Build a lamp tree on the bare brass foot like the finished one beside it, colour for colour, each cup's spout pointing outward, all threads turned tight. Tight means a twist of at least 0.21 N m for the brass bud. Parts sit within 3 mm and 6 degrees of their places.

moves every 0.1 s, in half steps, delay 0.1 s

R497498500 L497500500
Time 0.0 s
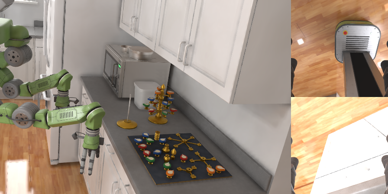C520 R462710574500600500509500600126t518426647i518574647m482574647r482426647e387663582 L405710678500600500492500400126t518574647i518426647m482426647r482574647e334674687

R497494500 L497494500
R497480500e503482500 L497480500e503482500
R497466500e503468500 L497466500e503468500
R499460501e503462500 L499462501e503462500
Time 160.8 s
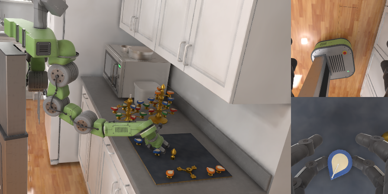C520 R545711634536570561586499450045t518469646i518531647m482524646r482476646e448679615 L329717786500600500592500539126t518574647i518426647m482426647r482574647e355674716

R481438546500494500500
R472442575500492500500
R464446594
R464450606501494501500
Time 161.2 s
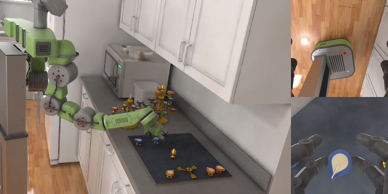C520 R539698649534571562588499453045t518469646i518531647m482524646r482476646e445675620 L329717786500600500592500539126t518574647i518426647m482426647r482574647e355674716

R465450607
R466452606500492500500
R464452603500488500500
R455452600501486499500
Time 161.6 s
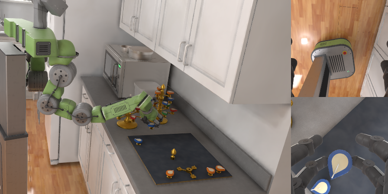C520 R533689669531571563590499457045t518469646i518531647m482524646r482476646e442673624 L329718786500600500592500539126t518574647i518426647m482426647r482574647e356674716

R444454597501488501500
R434452593501492501500
R433448588501498501500
R441444586501506499500
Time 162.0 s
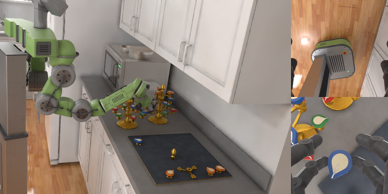C520 R522680689527571565593499463045t518469646i518531647m482524646r482476646e439670630 L329718786500600500592500539126t518574647i518426647m482426647r482574647e356674716

R451444587501512499500
R451460579
R440482564501500501500
R419508546501486501500
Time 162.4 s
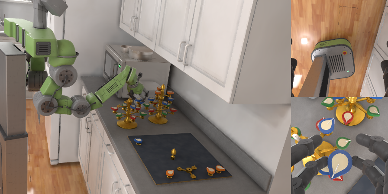C520 R509670708530571564591499458045t518469646i518531647m482524646r482476646e434668635 L329718786500600500592500539126t518574647i518426647m482426647r482574647e355674716

R404526530501480501500
R398526524500502500500
R406518524500532500500
R432516522501550501500
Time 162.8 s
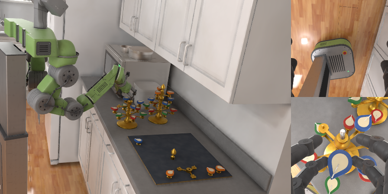C520 R489675715533571562589499454045t518469646i518531647m482524646r482476646e422672630 L329717786500600500592500539126t518574647i518426647m482426647r482574647e355674716

R459520518501550501500
R482516510500532500500
hold
hold
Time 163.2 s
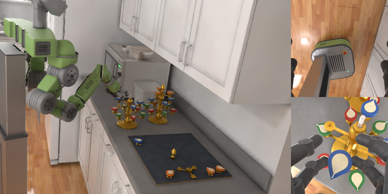C520 R484678717547571553576499434045t518469646i518531647m482524646r482476646e419673629 L329718786500600500592500539126t518574647i518426647m482426647r482574647e355674716

hold
hold
hold
R500498497
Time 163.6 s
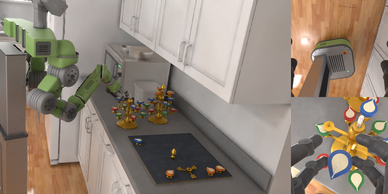C520 R484678717547571553576499435045t518469646i518531647m482524646r482476646e419673629 L329718786500600500592500539126t518574647i518426647m482426647r482574647e355674716

R501498496
hold
hold
R500498497500502500500
Re518554530
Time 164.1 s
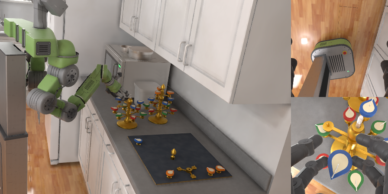C520 R484678717547571553575499434045t518469646i518531647m482524646r482476646e419673629 L329718786500600500592500539126t518574647i518426647m482426647r482574647e355674716

hold
R499500499
R499506499
R501514499503502500500
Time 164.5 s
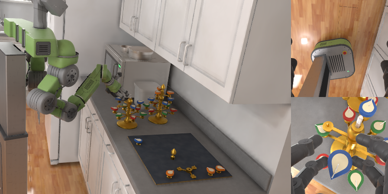C520 R484678717547571553575499434045t518469646i518531647m482524646r482476646e419673629 L329718786500600500592500539126t518574647i518426647m482426647r482574647e355674716

R501520499
R500524497501502499500
R500522497
R499518499
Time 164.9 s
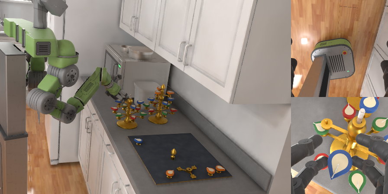C520 R485683717548570553574500433045t518469646i518531647m482524646r482476646e418676627 L329718786500600500592500539126t518574647i518426647m482426647r482574647e355674716

R500512497
hold
R500502497
hold
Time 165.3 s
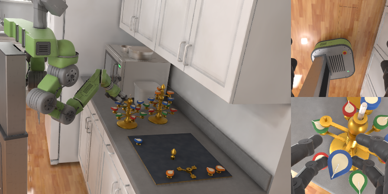C520 R485684717548570553574500433045t518469646i518531647m482524646r482476646e418676627 L329718786500600500592500539126t518574647i518426647m482426647r482574647e355674716

hold
Rm500501500r500499500
Rm500512500r500488500
hold
Rm500512499r500488499
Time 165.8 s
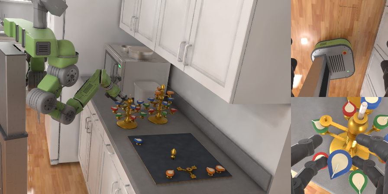C520 R485684717548570553574500433045t518469646i518531647m482530646r482471646e418676626 L329718786500600500592500539126t518574647i518426647m482426647r482574647e355674716

Rm500504500r500496500
Rm500499500r500501500
Rm500496501r500504501
hold
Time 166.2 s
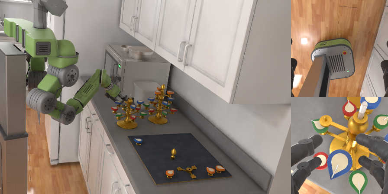C520 R485684717548570553574500433045t518469646i518531647m482536646r482465646e418676626 L329718786500600500592500539126t518574647i518426647m482426647r482574647e355674716

hold
hold
R500474497m500498500r500502500
R501450493499498501500
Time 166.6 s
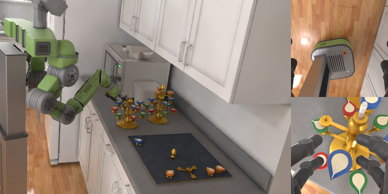C520 R485684717548570553574500433045t518469646i518531647m482533647r482467647e418676627 L329718786500600500592500539126t518574647i518426647m482426647r482574647e355674716

R513446476494490506500
R527462456489478508500
R543492433480460514500
R555518416474444517500
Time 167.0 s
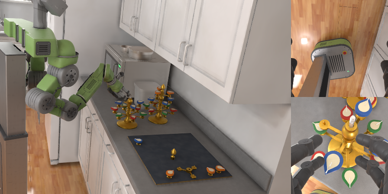C520 R488675711539575554581499442045t518469646i518531647m482532647r482469647e423672631 L329718786500600500592500539126t518574647i518426647m482426647r482574647e355674716

R572534407476442512500
R582540406480444508500
R577550407480444505500
R565558406480440503500
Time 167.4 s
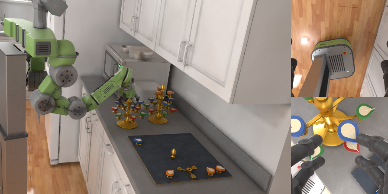C520 R502683692510586550598500479045t518469646i518531647m482532647r482469647e437667633 L329718786500600500592500539126t518574647i518426647m482426647r482574647e355674716

R552566404479434498500
R542570403476430496500
R534570406473426493500
R525564414473428490500
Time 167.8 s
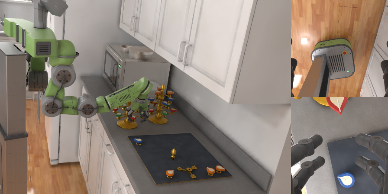C520 R512695675492592539598500521045t518469646i518531647m482532647r482469647e447664632 L329718786500600500592500539126t518574647i518426647m482426647r482574647e355674716

R515558441480448491500
R506550469489470494500
R500530486
hold
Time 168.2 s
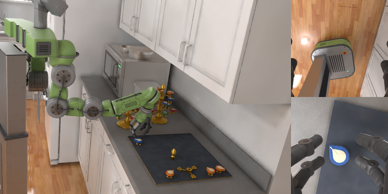C520 R516709661484596521582501558045t518469646i518531647m482532647r482469647e452668632 L329717786500600500592500539126t518574647i518426647m482426647r482574647e355674716

R497500500499500499500
hold
R500502500
R500514500501500499500e497504500
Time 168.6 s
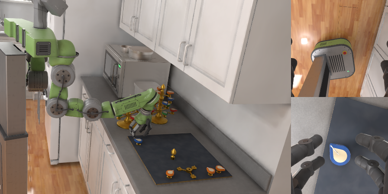C520 R515709661485597521581500558045t518469646i518531647m482532647r482469647e452668632 L329718786500600500592500539126t518574647i518426647m482426647r482574647e355674716

R497526500501498499500e493508499
R497532500e493510499
R499530499e496510499
R499518499
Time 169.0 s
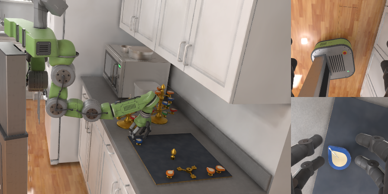C520 R516715661485597521581500559045t518469646i518531647m482532647r482469647e451670632 L329718786500600500592500539126t518574647i518426647m482426647r482574647e355674716

hold
R499500499
hold
Rm500491500r500508500
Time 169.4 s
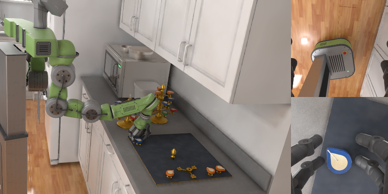C520 R516716661485597521581500559045t518469646i518531647m482532647r482469647e451671632 L329718786500600500592500539126t518574647i518426647m482426647r482574647e355674716

Rm500488500r500513500
Rm500482495r500518495
Rm500482494r500518494
Rr500518494
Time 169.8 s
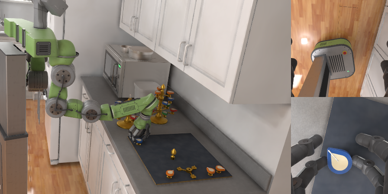C520 R516716661485597521581500559045t518469646i518531647m482524647r482476647e451671632 L329718786500600500592500539126t518574647i518426647m482426647r482574647e355674716

Rm500483495
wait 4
R501476504500504500500
R504450513500512500500
R511428534500528500500
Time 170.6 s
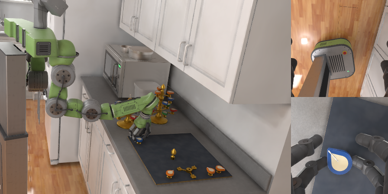C520 R516712662486597521583500556045t518469646i518531647m482524646r482476646e452668632 L329717786500600500592500539126t518574647i518426647m482426647r482574647e355674716

R519418554500544500500
R525412571500556500500
R526414581503562500500
R520418589503562500500
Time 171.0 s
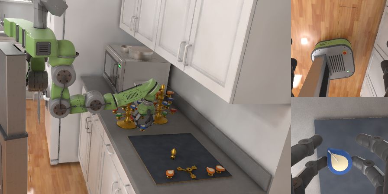C520 R521695676494597525598500522045t518469646i518531647m482524646r482476646e455656637 L329718786500600500592500539126t518574647i518426647m482426647r482574647e355674716

R512422595501558499500
R500428603500554500500
R490436607500550500500
R483444609501544499500
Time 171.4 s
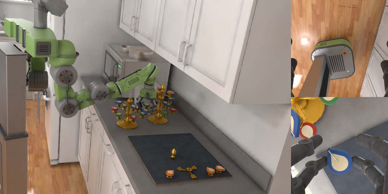C520 R523681695503597525599500486045t518469646i518531647m482524646r482476646e457649644 L329717786500600500592500539126t518574647i518426647m482426647r482574647e355674716

R478452611501540499500
R466464611501532499500
R454478607501522499500
R433494594501506499500
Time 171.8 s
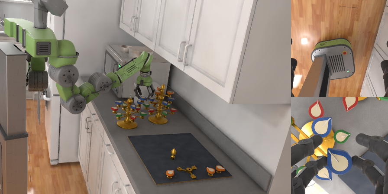C520 R518673718510597523592500461045t518469646i518531647m482524646r482476646e457640656 L329718786500600500592500539126t518574647i518426647m482426647r482574647e355674716

R416506583501494499500
R409516570501488499500
R416520557501486501500
R437526539501488501500
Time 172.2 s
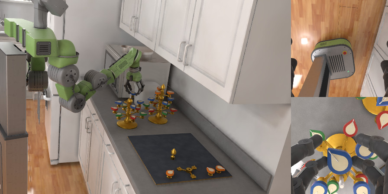C520 R499675737510597524594499465045t518469646i518531647m482524646r482476646e448641665 L329718786500600500592500539126t518574647i518426647m482426647r482574647e355674716

R463530522501492501500
R483522508
hold
hold
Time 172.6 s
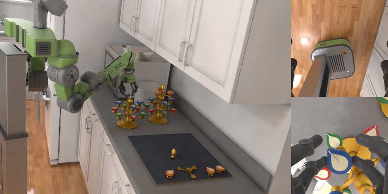C520 R494680741508597524595500469045t518469646i518531647m482524646r482476646e446643666 L329718786500600500592500539126t518574647i518426647m482426647r482574647e356674716

hold
R500506497501498499500
R500516497
R500524497501498501500
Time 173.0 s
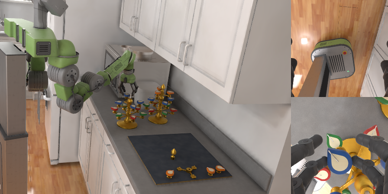C520 R494681741509597525595499470045t518469646i518531647m482524646r482476646e446644665 L329718786500600500592500539126t518574647i518426647m482426647r482574647e355674716

R500522497
R500518497
R499514496
R499508496501500499500
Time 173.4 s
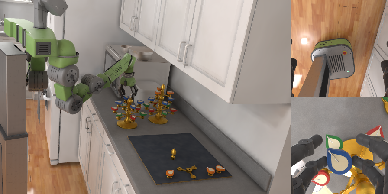C520 R494686741507597525595500470045t518469646i518531647m482524646r482476646e446647665 L329718786500600500592500539126t518574647i518426647m482426647r482574647e355674716

Re503518506
Re504516507
hold
hold
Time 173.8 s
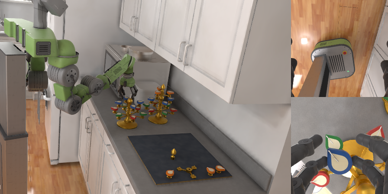C520 R494686741508596526595500470045t518469646i518531647m482524646r482476646e446648665 L329718786500600500592500539126t518574647i518426647m482426647r482574647e355674716

Rm500492498r500508498
Rm500512500r500488500
hold
Rm500512499r500488499
Rm500506500r500494500
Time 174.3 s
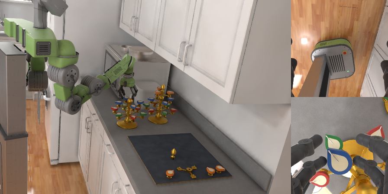C520 R494686741508596525595500470045t518469646i518531647m482533646r482467646e446649665 L329718786500600500592500539126t518574647i518426647m482426647r482574647e355674716

Rm500499500r500501500
hold
hold
Rm500498500r500502500
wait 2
R499476496
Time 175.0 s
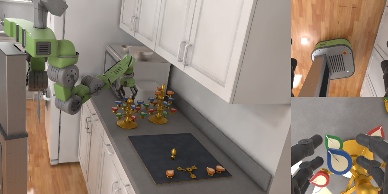C520 R494686741508596526595500470045t518469646i518531647m482533646r482467646e446649665 L329718786500600500592500539126t518574647i518426647m482426647r482574647e355674716

R494456494501504499500
R476450487511522494500
R456460475523540489500
R454472458530552485500
